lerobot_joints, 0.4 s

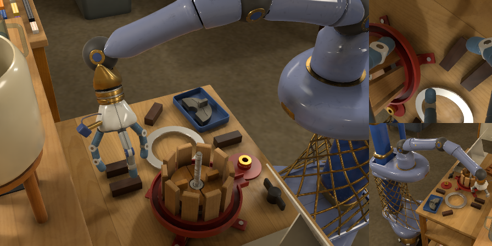R joints -5 67 -23 51 50 76 67, 683 57 112, -1 45 -89, -1 -89 -45, 99, tips 0 -58 147, 50 29 147, -50 29 147. Torso joints 517. Base. Camera 851 703 843, -32 -66 -68, -91 41 3
{"j1.pos": -4.6, "j2.pos": 67.0, "j3.pos": -23.2, "j4.pos": 50.6, "j5.pos": 49.6, "j6.pos": 75.7, "j7.pos": 66.5, "grip.pos": 70, "thumb_x.pos": 0.0, "thumb_y.pos": -57.6, "thumb_z.pos": 146.6, "index_x.pos": 49.9, "index_y.pos": 29.0, "index_z.pos": 146.7, "middle_x.pos": -49.8, "middle_y.pos": 28.8, "middle_z.pos": 146.7, "t1.pos": 517.2, "forward.pos": 0.0, "left.pos": 0.0, "turn_left.pos": 0.0}

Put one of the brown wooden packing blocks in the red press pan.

{"j1.pos": -4.4, "j2.pos": 68.6, "j3.pos": -23.2, "j4.pos": 51.2, "j5.pos": 51.1, "j6.pos": 73.2, "j7.pos": 65.4, "grip.pos": 70, "thumb_x.pos": 0.0, "thumb_y.pos": -57.8, "thumb_z.pos": 146.6, "index_x.pos": 50.4, "index_y.pos": 29.4, "index_z.pos": 146.8, "middle_x.pos": -50.1, "middle_y.pos": 28.5, "middle_z.pos": 146.8, "t1.pos": 517.1, "forward.pos": 0.1, "left.pos": 0.0, "turn_left.pos": 0.0}
